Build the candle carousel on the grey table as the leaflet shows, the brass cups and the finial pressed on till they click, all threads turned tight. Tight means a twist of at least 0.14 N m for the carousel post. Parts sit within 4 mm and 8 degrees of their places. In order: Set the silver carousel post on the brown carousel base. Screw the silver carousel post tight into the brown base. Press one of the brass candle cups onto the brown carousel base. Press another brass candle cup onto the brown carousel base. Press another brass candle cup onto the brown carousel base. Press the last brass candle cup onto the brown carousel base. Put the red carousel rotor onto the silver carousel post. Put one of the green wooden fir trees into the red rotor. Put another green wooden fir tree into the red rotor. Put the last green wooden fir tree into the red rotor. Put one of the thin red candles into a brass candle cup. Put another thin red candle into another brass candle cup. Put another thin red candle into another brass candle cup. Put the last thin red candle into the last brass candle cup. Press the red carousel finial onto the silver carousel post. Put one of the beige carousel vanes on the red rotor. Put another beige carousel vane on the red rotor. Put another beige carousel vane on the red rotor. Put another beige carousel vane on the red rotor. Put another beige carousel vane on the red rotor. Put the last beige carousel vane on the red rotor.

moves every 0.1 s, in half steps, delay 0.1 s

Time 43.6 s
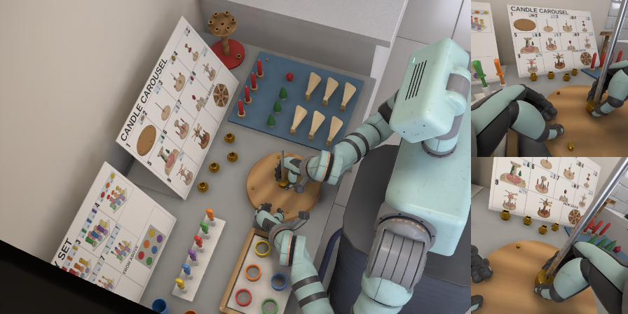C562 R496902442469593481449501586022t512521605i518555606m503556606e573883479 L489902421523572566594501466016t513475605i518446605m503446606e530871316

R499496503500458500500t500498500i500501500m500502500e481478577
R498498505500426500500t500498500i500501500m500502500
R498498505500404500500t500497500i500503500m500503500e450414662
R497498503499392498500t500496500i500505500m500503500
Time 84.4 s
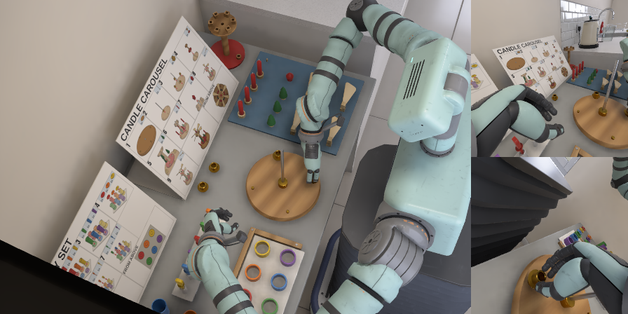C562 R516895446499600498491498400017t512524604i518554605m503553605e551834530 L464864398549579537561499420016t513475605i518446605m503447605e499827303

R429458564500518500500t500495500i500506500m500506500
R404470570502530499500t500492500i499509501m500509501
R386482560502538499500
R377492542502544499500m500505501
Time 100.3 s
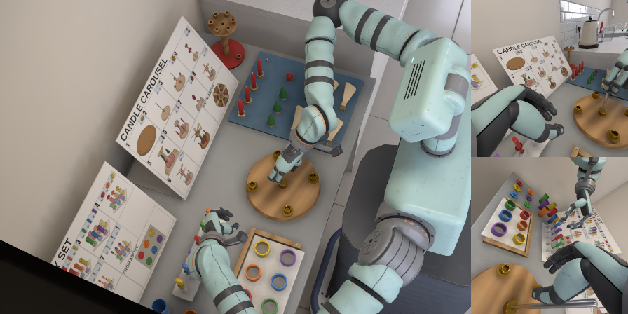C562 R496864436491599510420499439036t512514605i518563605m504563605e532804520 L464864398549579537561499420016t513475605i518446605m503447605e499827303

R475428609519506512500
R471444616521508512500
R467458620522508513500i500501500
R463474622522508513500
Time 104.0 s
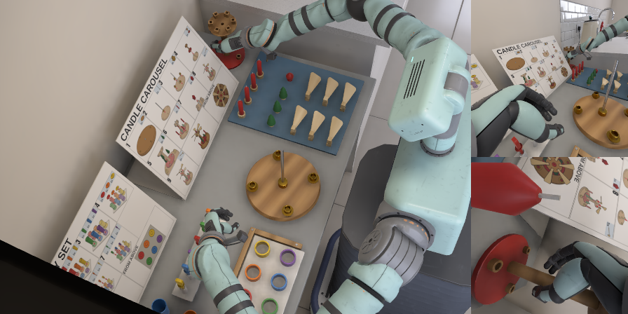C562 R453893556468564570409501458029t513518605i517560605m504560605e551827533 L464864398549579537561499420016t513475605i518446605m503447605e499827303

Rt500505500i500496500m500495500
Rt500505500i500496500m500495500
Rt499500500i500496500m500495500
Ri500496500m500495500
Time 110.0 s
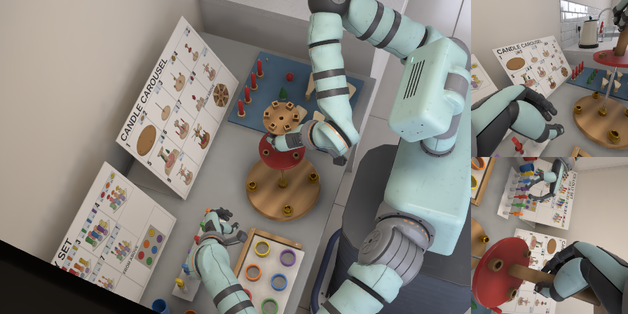C562 R495835440480573565405501469012t513524604i517549605m503548605e524767485 L464864398549579537561499420016t513475605i518446605m503447605e499827303

hold
R503498501
R503500503499500498500
R503502503
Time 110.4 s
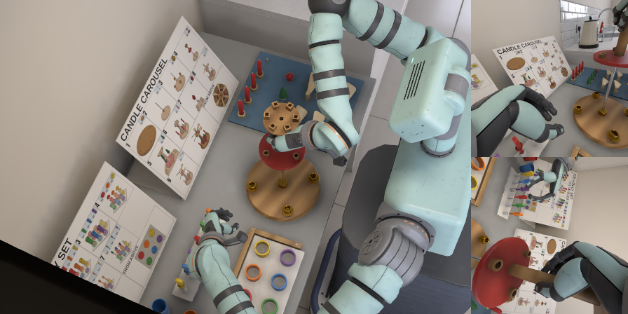C562 R495835440480573565405502469012t513524604i517549605m503548605e523767485 L464864398549579537561499420016t513475605i518446605m503447605e499827303

R503502501
R504504501
R504504501t499516495
R503506501
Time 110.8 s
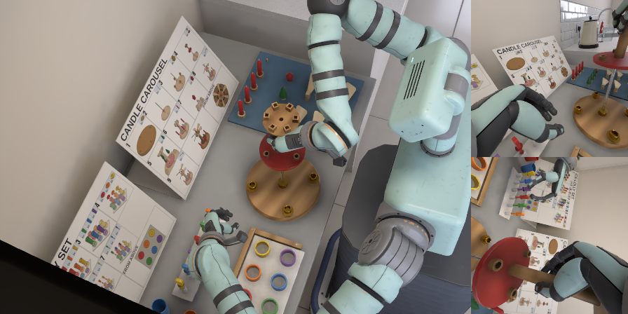C562 R495837440480574565405502469012t512524604i517549605m503548605e523768485 L464864398549579537561499420016t513475605i518446605m503447605e499827303

R503508501
R503508501
R504508501
hold
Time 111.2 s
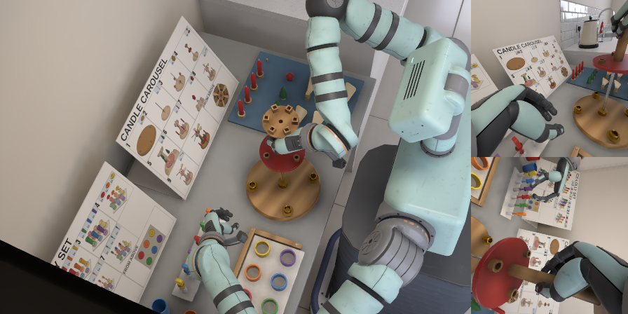C562 R495839440480574565405502469012t512524604i517549605m503548605e522769484 L464864398549579537561499420016t513475605i518446605m503447605e499827303

hold
hold
R503516501
R503536501498500501500e483534495
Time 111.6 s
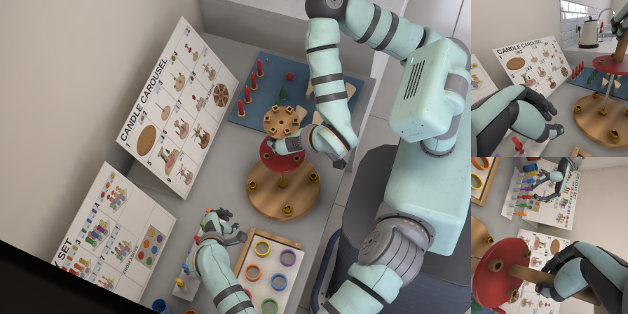C562 R495841440480574565405502469012t512524604i517549605m503548605e521770484 L464864398549579537561499420016t513475605i518446605m503447605e499827303

R503550503e479546495
R503558503499500503500
R503562501
R504562501
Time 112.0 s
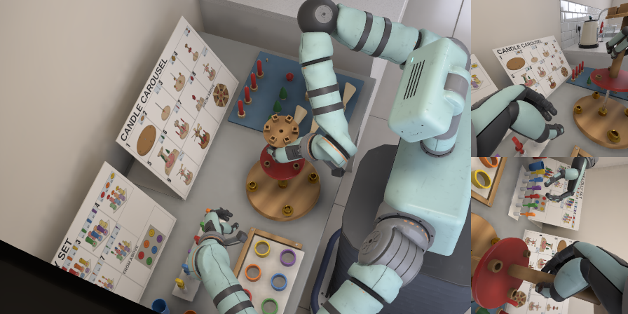C562 R495854440480574564405501469012t511524604i517549605m503548605e517780481 L464864398549579537561499420016t513475605i518446605m503447605e499827303

R504562501
R503562501e484560491
R503562501
R503562501
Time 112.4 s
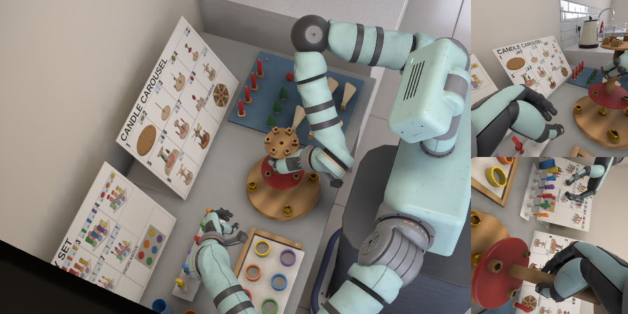C562 R495867440480574564405501469012t511524604i517549605m503548605e514788479 L464864398549579537561499420016t513475605i518446605m503447605e499827303

R504558501
R504556501
R504542501
R504528501
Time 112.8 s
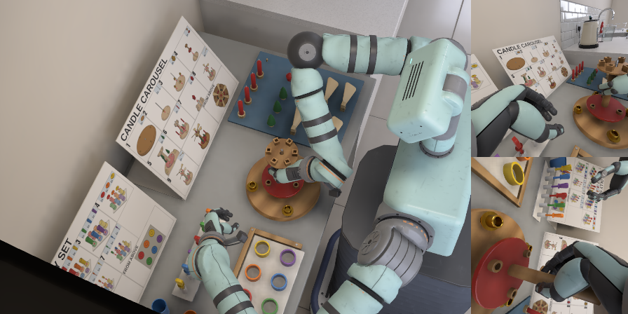C562 R495881440480574564405501469012t511524604i517549605m503548605e512801476 L464864398549579537561499420016t513475605i518446605m503447605e499828303

R503512501
hold
hold
Rt501512497i500492497m501494497
Rt500504499i500497499m500498499
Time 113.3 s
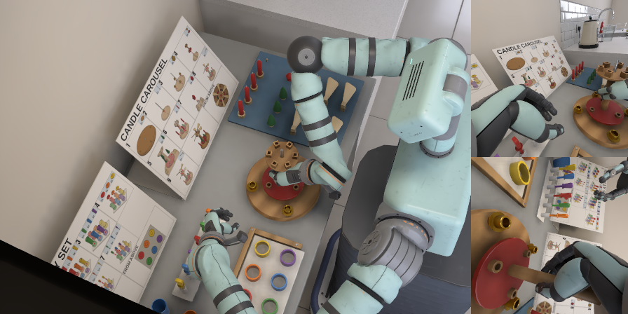C562 R495883440480574564405501469012t511524604i517549605m503548605e512803476 L464864398549579537561499420016t513475605i518446605m503447605e499828303

Rt500499500i500501500m500501500
Rt500499500i500502500
Rt500499500i500502500m500502500
Rt500498500i500502500m500503500
Rt500495500i500507500m500508500
R503498501t501490500i500512500m500514500
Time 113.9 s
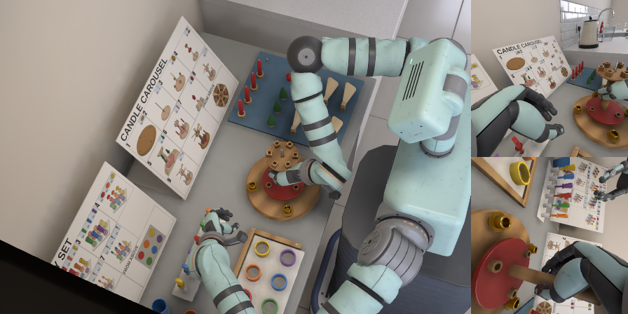C562 R495883440480574564405501469019t511520605i517552605m503551605e512803476 L464864398549579537561499420016t513475605i518446605m503447605e499828303

Rt501493500i500511500m500512500
Rt501497500m500508500
hold
hold
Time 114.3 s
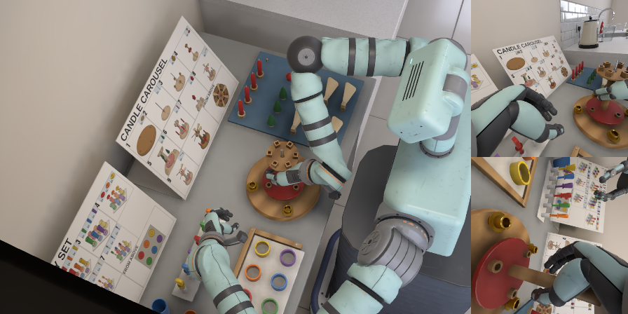C562 R495883440480574564405501469039t512513605i517564605m503565605e512803476 L464864398549579537561499420016t513475605i518446605m503447605e499828303

R504496499
R509486484
R513472464
R517452441500502500500
R521432427
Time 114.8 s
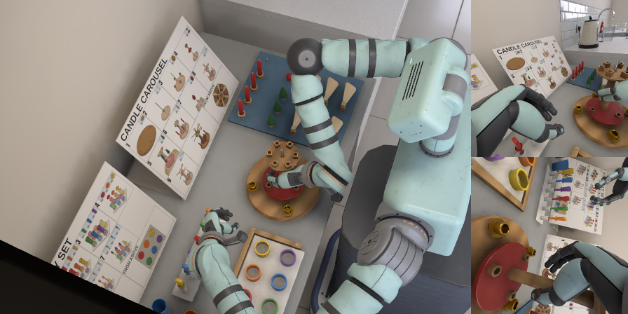C562 R497879435480574564405501469039t512513605i517565605m503565605e512799468 L464864398549579537561499420016t513475605i518446605m503447605e499828303

R515418435e509446454
R507412455e510444481
R499416490498504501500e510444509
R493424522497506499500t500501500e511448536
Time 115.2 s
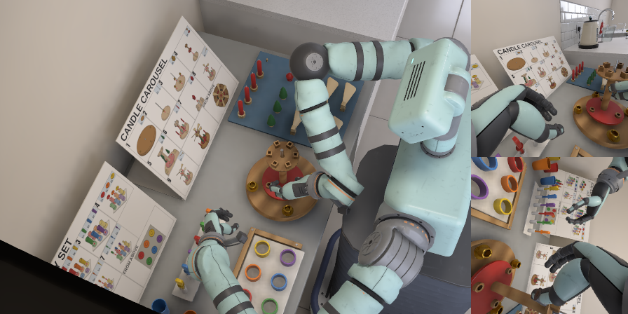C562 R499864422480574564405501469039t512513605i517565605m503565605e513789462 L464864397549579537561500420016t513475605i518446605m503447605e499827303

R486436556497508499500t501506499i500498500m500499500e512456564
R483450584498512501500t500501500i500499500e513470591
R483470608496514501500t500504500i500498500e518490615
R485490624496516499500t500498500i501500500e525510625
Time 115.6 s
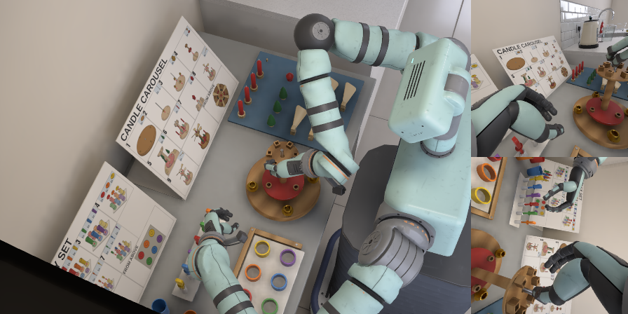C562 R495849436485576563403500477035t513516604i517563605m503564605e517779483 L464864398549579537561499420016t513475605i518446605m503447605e499827303

R487512630497518499500
R490530627496518499500t500498500i500501500
R494544619496518499500
R496556614496520499500
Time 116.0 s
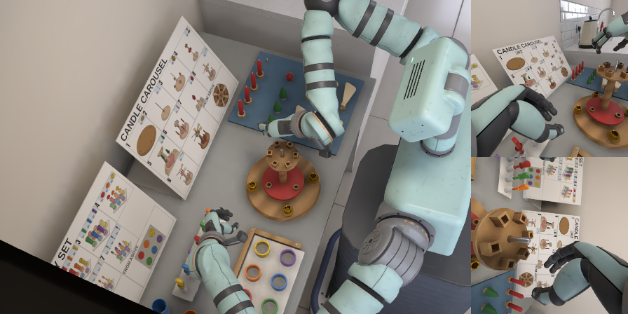C562 R493852460493578562401500488036t513515604i518563605m503564605e523784503 L464864398549579537561499420016t513475605i518446605m503447605e499827303

R497570605496518501500
R499580598496516501500
R501590587496514501500
R502596571496512501500
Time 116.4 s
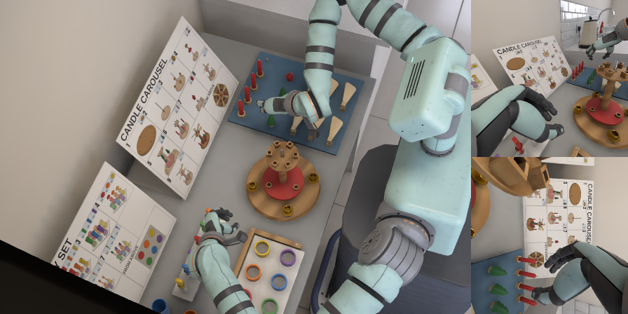C562 R492870486502581559400501503036t513515604i518564605m503564605e536800524 L464864398549579537561499420016t513475605i518446605m503447605e499827303

R503590550496508501500
R504578530498506501500
R503558514
R503538503
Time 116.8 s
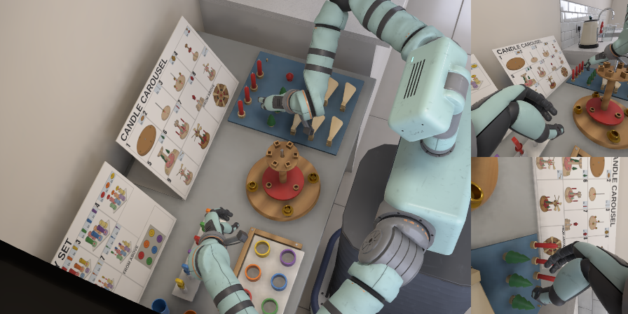C562 R492889496506582557400501509036t513515604i518564605m503564605e538812526 L464864398549579537561499420016t513475605i518446605m503447605e499827303

R504518499
hold
hold
hold
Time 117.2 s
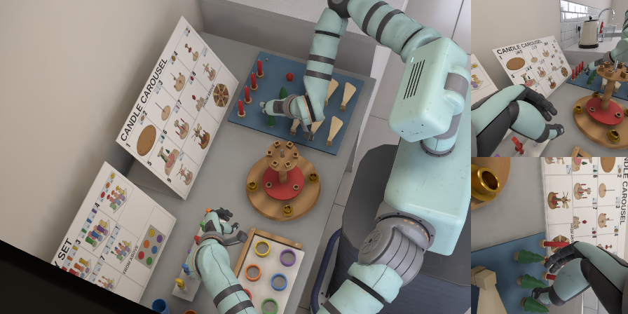C562 R492893496506582557400501509036t513515604i518564605m503564605e538814526 L464864398549579537561499420016t513475605i518446605m503447605e499827303

R500516513
R501534525499500503500
R504536528
R504530524t500503500i500498500m500498500
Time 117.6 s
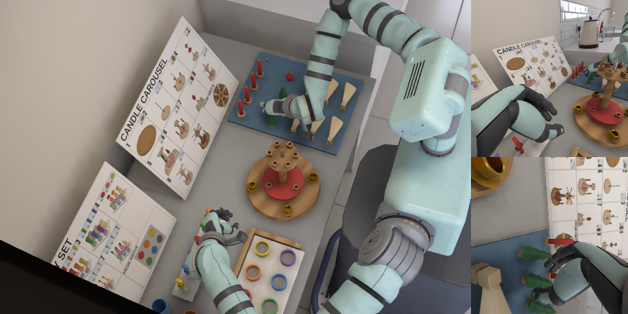C562 R492898500505582557400500509036t513515604i518564605m503564605e539817527 L464864398549579537561499420016t513475605i518446605m503447605e499827303

R505516513500498500500t500505500i500496500m500495500
Ri500496500
R502498499t500504500i500496500m500495500
Rt500504500i500496500m500495500
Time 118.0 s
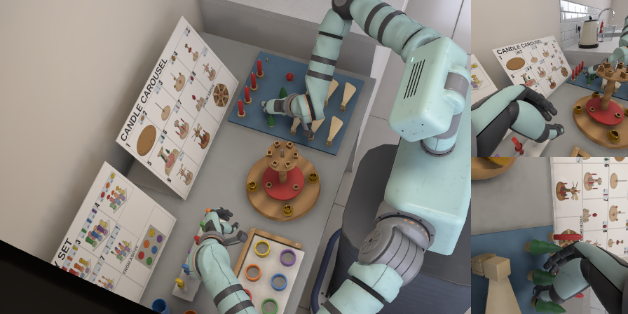C562 R492902502505582557400500508027t513520604i518559605m503559605e541819527 L464864398549579537561499420016t513475605i518446605m503447605e499827303

Rt500504500i500496500m500495500
Rt500504500i500496500m500495500
Rt500504500i500496500m500495500
Rt500504500i500496500m500495500
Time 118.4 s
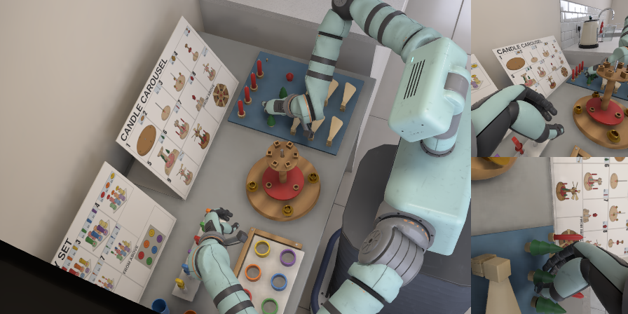C562 R492902502505582557400500508018t513524605i518555605m503553605e541819527 L464864398549579537561499420016t513475605i518446605m503447605e499827303

Rt500499500i500495500m501500500
Rt500503499i500499499m500499499
Rt501509498i500497499m500498499
Rt501514496i500494498m500496498
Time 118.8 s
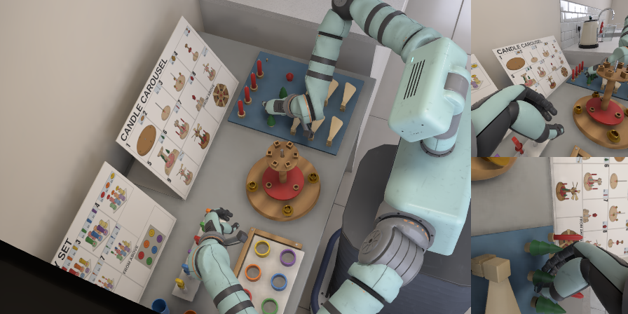C562 R492902502505582557400500508016t513524604i518553605m503553605e541819527 L464864398549579537561499420016t513475605i518446605m503447605e499827303

Ri500493498m500495498
R502494499i499492498m501494498e495492498
R502476499e496480501
R496454499e500468506
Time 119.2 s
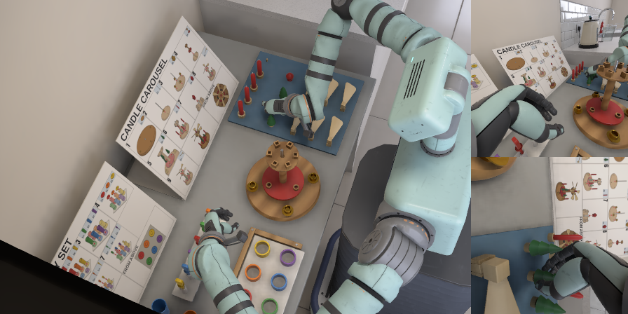C562 R492900502504582557400500508014t514527604i517553605m504553605e541817527 L464864398549579537561499420016t513475605i518446605m503447605e499827303

R475432501i500492497e497456503
R450416497e487446492
R424414489500504500500e470448477
R403418479501508502500e456460460
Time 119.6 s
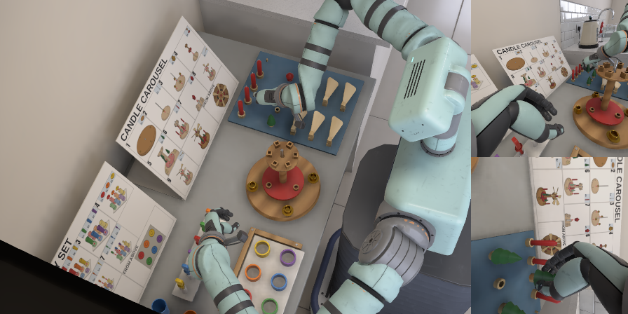C562 R484886502505582557400500509013t513526604i518552605m504552605e540809527 L464864398549579537561499420016t513475605i518446605m503447605e499827303

R395426461501514504500e440474439
R398436445501518504500e431486420
R412450425501520504500e427498403
R429464409502522506500e431504389
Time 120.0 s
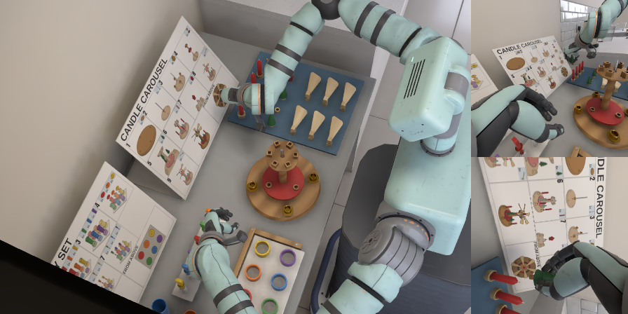C562 R459870489511582557403498522013t513526604i518552605m504552605e524802509 L464864398549579537561499420016t513475605i518446605m503447605e499827303

R458478394505522507500
R487490386505522507500
R520504383504522505500
R548514385502522506500
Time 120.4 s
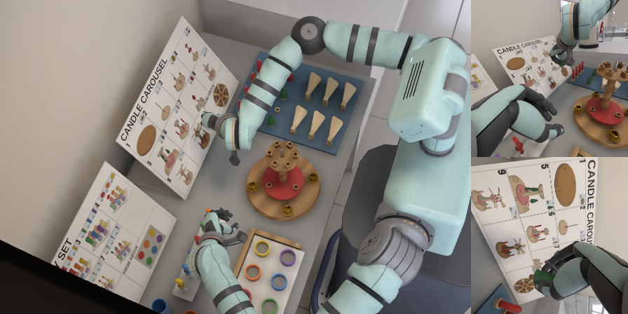C562 R455869465519581556408494539013t513526604i518552605m504552605e513804484 L464864398549579537561499420016t513475605i518446605m503447605e499827303

R572522393502520506500
R587528405503518503500
R593534420503512501500
R593540433500506500500
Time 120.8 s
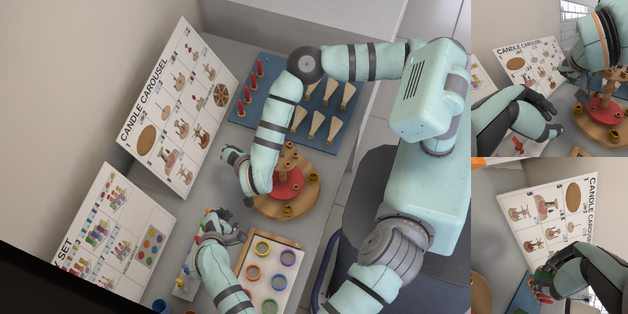C562 R473875443523580555414490550013t513526604i518552605m504552605e512804466 L464864398549579537561499420016t513475605i518446605m503447605e499827303

R577546455e503518454
R558548473t500512497i500494499e503542478
R534542488e502556499
R514532497e503554508
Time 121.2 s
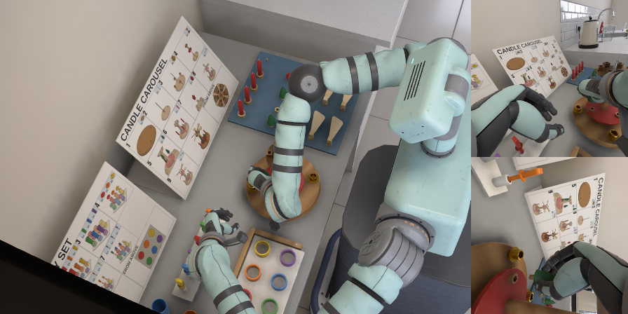C562 R485884436524580555414490551013t513526604i518552605m504552605e512808460 L464864398549579537561499420016t513475605i518446605m503447605e499827303

R504518501e503534503
Re502512499
hold
hold
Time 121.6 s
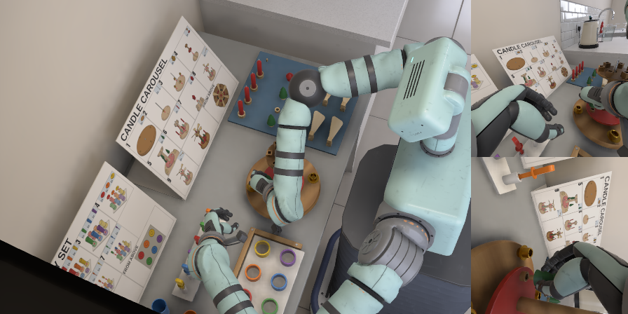C562 R485888436524580555414491551013t513526604i518552605m504552606e513814461 L464864398549579537561499420016t513475605i518446605m503447605e499827303

hold
hold
R501496504
hold
R503496503
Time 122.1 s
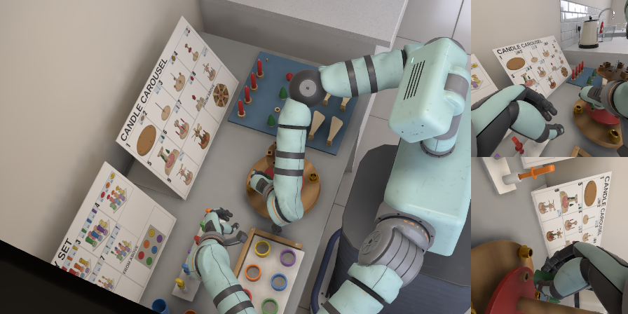C562 R485888436524580555414491551013t513526604i518552605m504552606e512814461 L464864398549579537561499420016t513475605i518446605m503447605e499827303

hold
R503498501
hold
R504498501497502503500
R506500500491502510500
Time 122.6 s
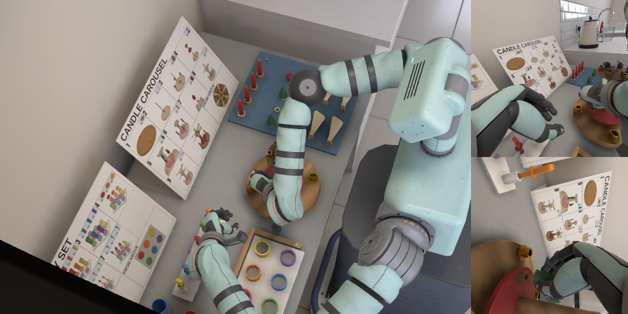C562 R485888436524581554415491551013t513526604i518552605m504552606e512814461 L464864398549579537561499420016t513475605i518446605m503447605e499827303

R507500502490500512500
R505500502
R503500501t502511496i499494497m500493497
R502502499
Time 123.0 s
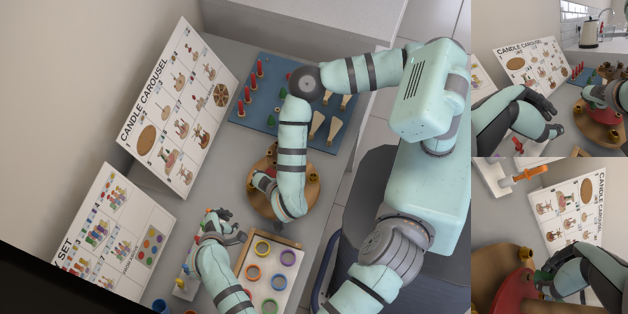C562 R486889436519585550415488552013t513526604i518552605m504552606e512814463 L464864398549579537561499420016t513475605i518446605m503447605e499827303

R503504501
R503506501
R503508501
R503508501
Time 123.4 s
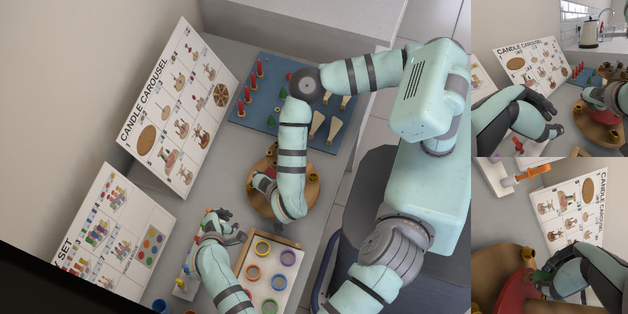C562 R486891436519584550415489552013t514526604i518552605m504552605e512815463 L464864398549579537561499420016t513475605i518446605m503447605e499827303

R503506501
hold
R503498501
hold
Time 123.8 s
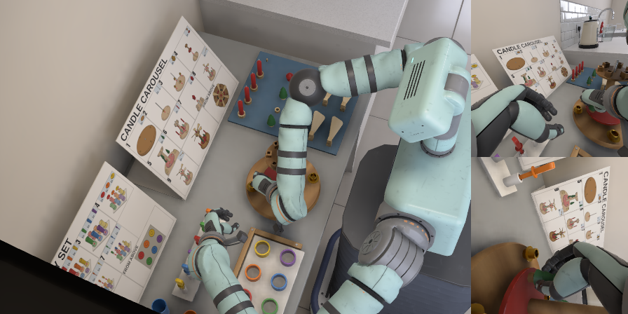C562 R486892436519584550415488552013t514526604i518552604m504552605e513816463 L464864398549579537561499420016t513475605i518446605m503447605e499827303

hold
Rt500506499i500497499m500497499
Rt500500501i500499500m500499500
Rt500499500i500501500m500501500
Rt500499500i500502500m500502500
Rt500499499i500503500m500503500
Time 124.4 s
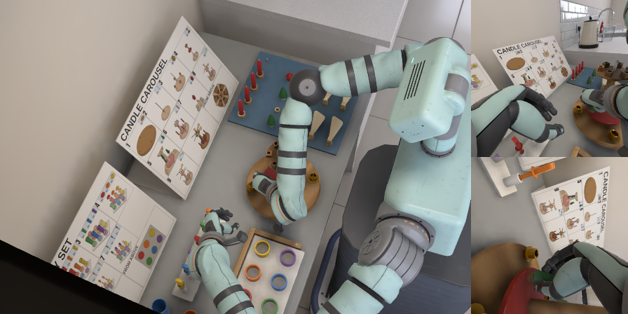C562 R486892436519584550415488552016t514524605i518552605m503552605e513816463 L464864398549579537561499420016t513475605i518446605m503447605e499827303

Rt500498500i500503500m500503500
Rt500492500i500508501m500509500
Rt499493500
Rm500505500
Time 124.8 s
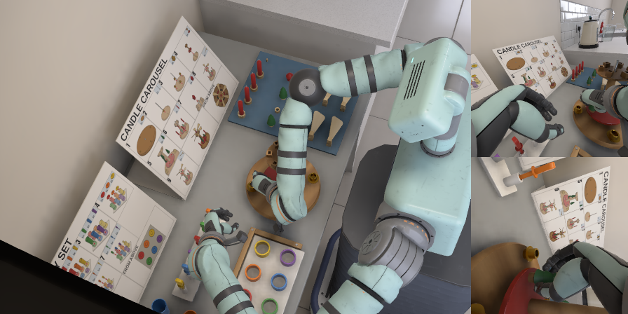C562 R486892436519584550415489552027t514520604i518559605m503560605e513816463 L464864398549579537561499420016t513475605i518446605m503447605e499827303

hold
hold
hold
R499488496
R496470489e499496498
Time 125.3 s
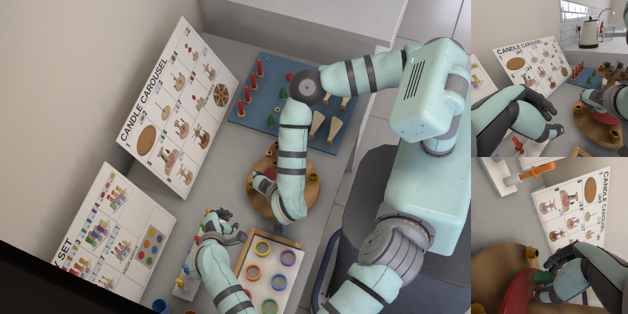C562 R486892436519584550415488552033t513516604i518562606m503562605e513816463 L464864398549579537561499420016t513475605i518446605m503447605e499827303

R483450489e498486505
R468434499e496472508
R453424523498500501500e495464527
R442424551496500501500e497468556
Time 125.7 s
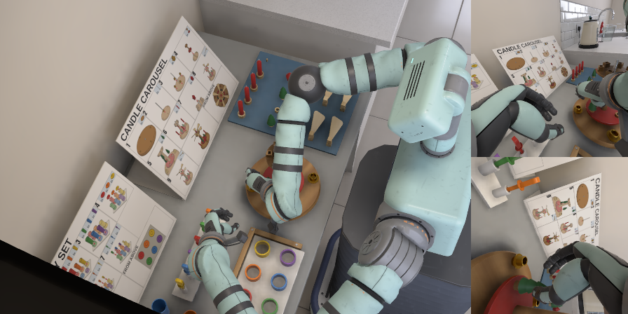C562 R481883434519584550415489552033t513516604i518562606m503562605e512812463 L464864398549579537561499420016t513475605i518446605m503447605e499827303

R442434580489504506500t500499501i500502500m500501500e501480587
R450446603479508512500
R466462618468510518500t500499500
R486480626463510522500
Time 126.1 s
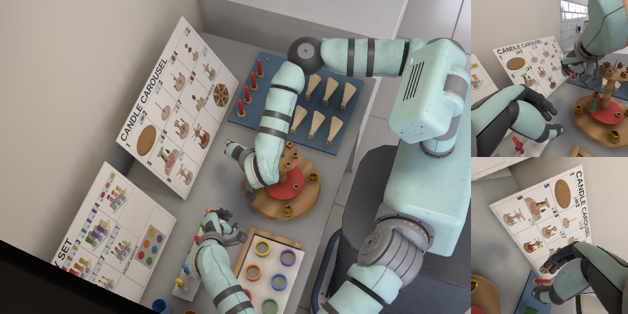C562 R467868453516591538418491557035t513515605i518564606m503563606e515806491 L464864398549579537561499420016t513475605i518446605m503447605e499827303

R508494631460512525500
R529506628457514528500
R548518623458514530500
R563526616460514529500
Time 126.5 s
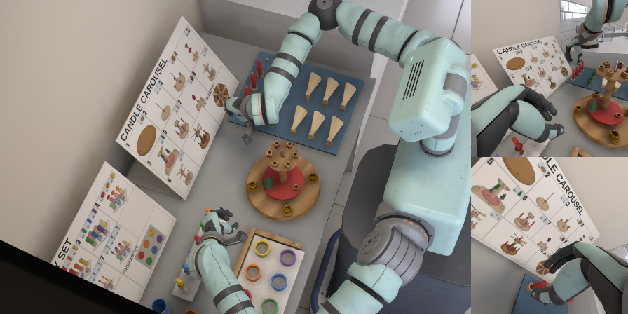C562 R468867476501599511424494565036t513515604i518564606m503563606e529810516 L464864398549579537561499420016t513475605i518446605m503447605e499827303

R574534607461514529500
R584540598464514530500
R587544588471512525500
R586548580478508521500
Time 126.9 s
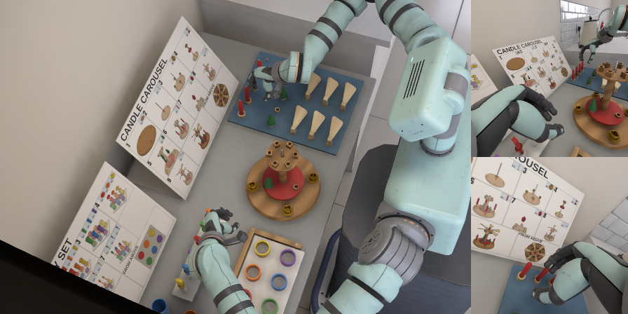C562 R483875499478596482432498574036t513515604i518564606m503563606e561815539 L464864398549579537561499420016t513475605i518446605m503447605e499827303

R573550567486504514500
R557550552
R538544540
R519534529
